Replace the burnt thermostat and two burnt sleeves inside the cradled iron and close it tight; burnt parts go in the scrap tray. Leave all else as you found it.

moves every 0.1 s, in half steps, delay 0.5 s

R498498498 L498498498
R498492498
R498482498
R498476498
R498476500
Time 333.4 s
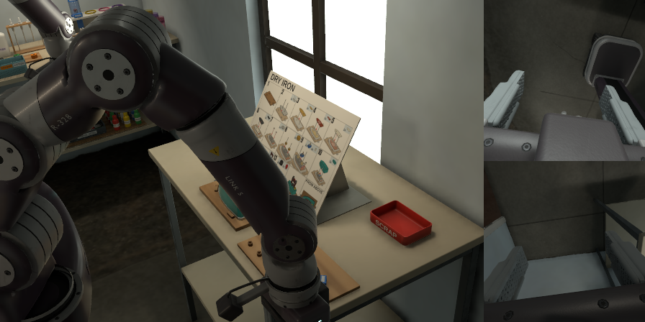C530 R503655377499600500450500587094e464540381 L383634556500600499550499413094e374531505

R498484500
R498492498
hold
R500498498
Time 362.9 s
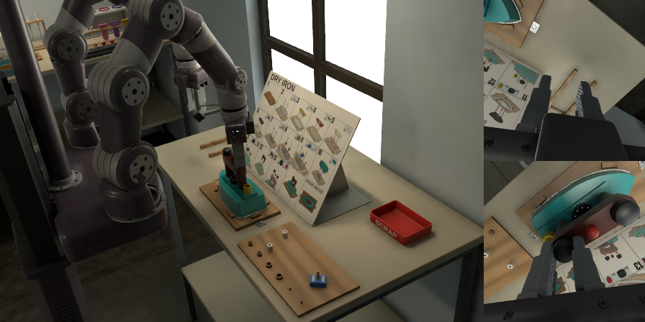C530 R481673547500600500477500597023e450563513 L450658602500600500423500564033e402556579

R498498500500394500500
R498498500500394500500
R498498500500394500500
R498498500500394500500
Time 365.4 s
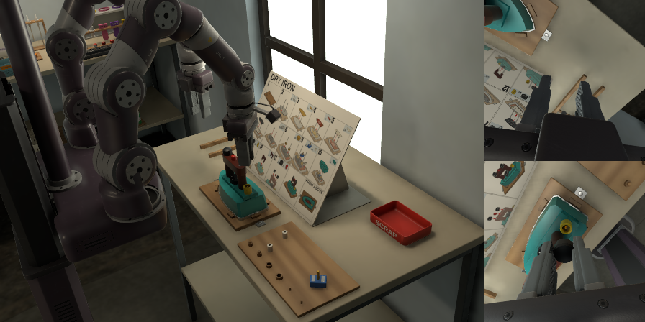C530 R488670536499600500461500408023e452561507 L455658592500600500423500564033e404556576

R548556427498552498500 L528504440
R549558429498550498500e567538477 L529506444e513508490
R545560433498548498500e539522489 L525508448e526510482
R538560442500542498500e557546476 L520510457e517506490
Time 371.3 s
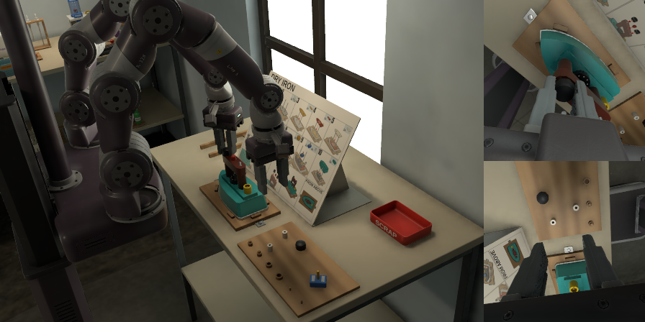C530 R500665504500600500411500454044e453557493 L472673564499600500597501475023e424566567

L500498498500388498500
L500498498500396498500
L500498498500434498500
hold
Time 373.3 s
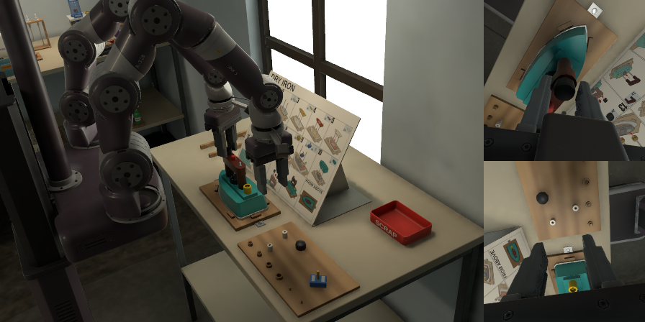C530 R500665504500600500411500453044e453557493 L472673564500600500577500564033e423566567

L496498501500620500500
L496498501502620500500
L498500500502618500500
L498500500500618500500
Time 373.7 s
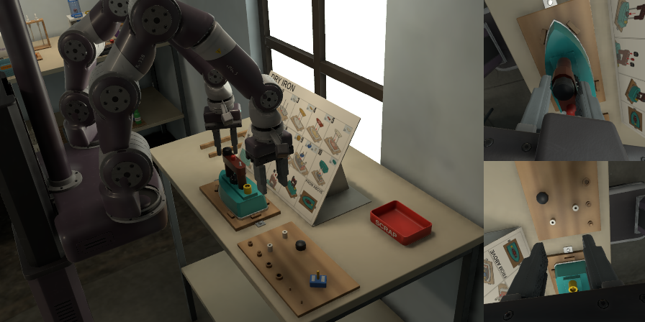C530 R500665504500600500412500453044e453557493 L472673564499600500598501479033e423566567

L498498500500620500500
L498498500500620500500
L496498501502620500500
L496498501502620500500
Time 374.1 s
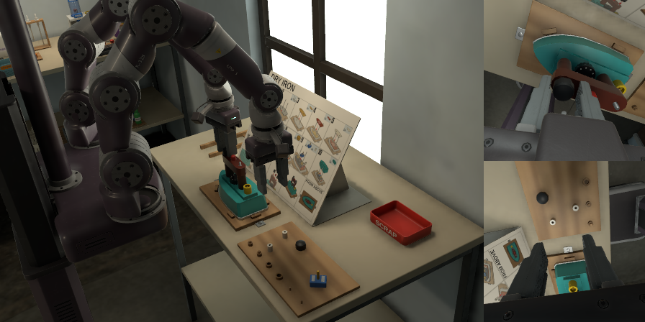C530 R500665504500600500412500453044e453557493 L472673564500600500545500411033e423566567

L498498500502620500500
L498498500500620500500
L498498500500620500500
L498500500502620500500
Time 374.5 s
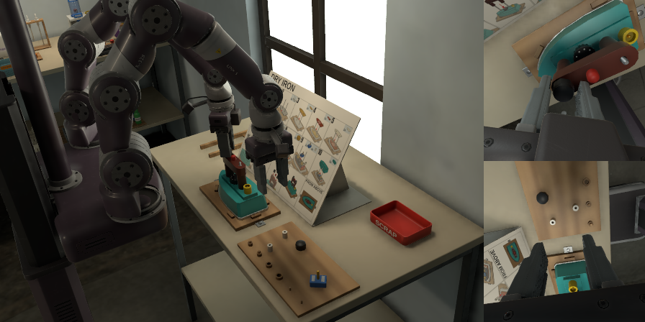C530 R500665504500600500412500453044e453557493 L472673564500600500459500409033e423566567

L498500500502620500500
L498498500500620500500
L498498500500620500500
L496498501502610500500
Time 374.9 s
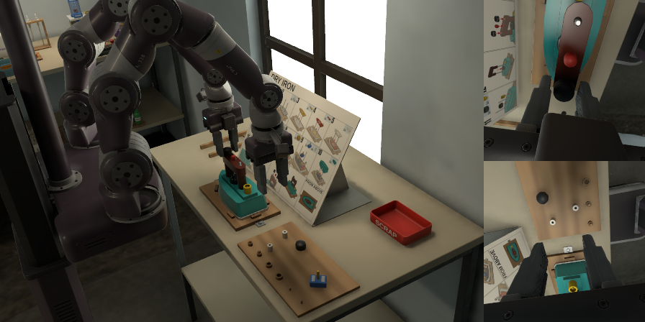C530 R500665504500600500412500453044e453557493 L472673564500600500403500476033e423566567

L496498501502570500500
L498498500500526500500
hold
hold
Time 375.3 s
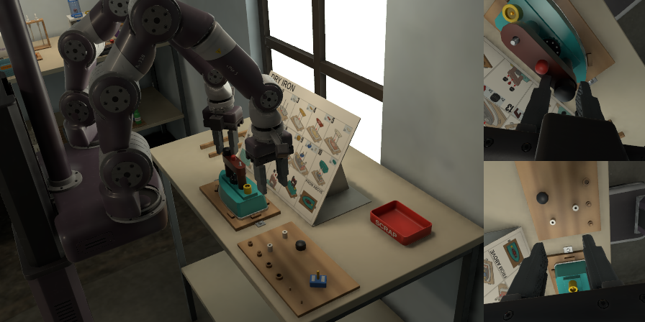C530 R500665504500600500412500453044e453557493 L472673564500600500420500560033e423566567

L498498500500498500467
hold
hold
hold
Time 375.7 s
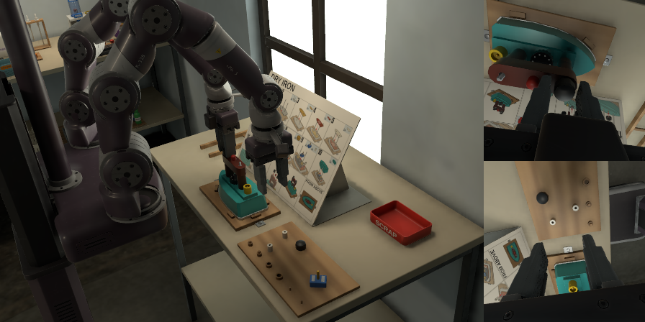C530 R500665504500600500412500453044e453557493 L472673564499600500453499588033e423566567

L498498500500492498500
L498498498500454498500
L498498498500412500500
L498498498500392498500
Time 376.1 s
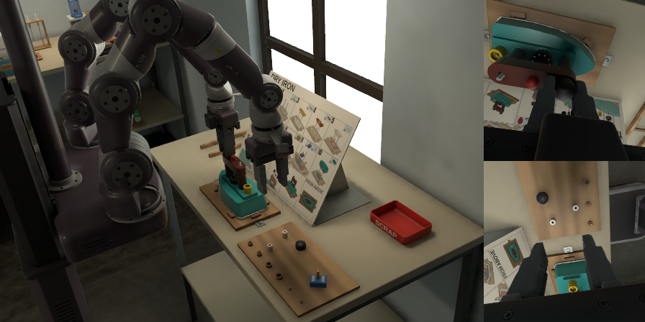C530 R500665504500600500412500453044e453557493 L472673564499600500452499588023e424566567

L498498498500386498500
L498498498498386498500
L498498498498386498500
L498498498498386498500
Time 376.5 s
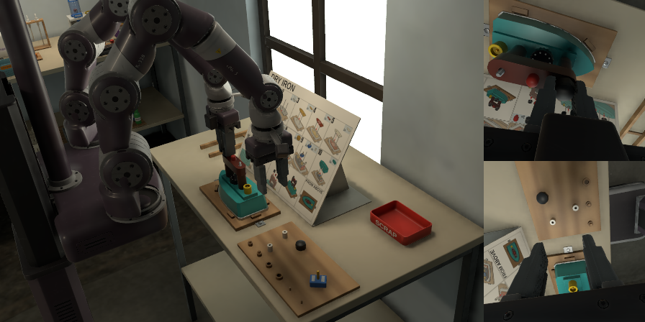C530 R500665504500600500412500453044e453557493 L472673564499600500433499574023e423566567

L498498498500388498500
L498498498500388498500
L498498498500386498500
L498498498500386498500
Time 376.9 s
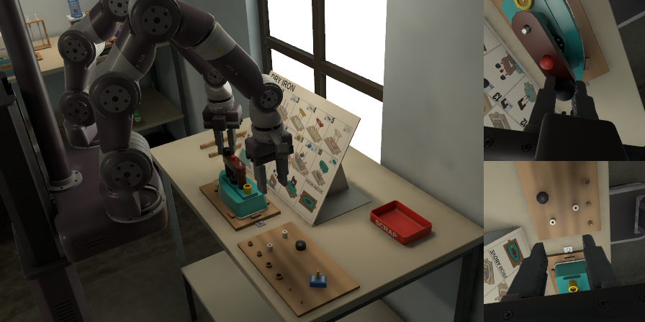C530 R500665504500600500412500453044e453557493 L472673564499600500400499500023e423566567

L500498500500388498500
L500498500500388498500
L500498500500386498500
L500498500500386498500
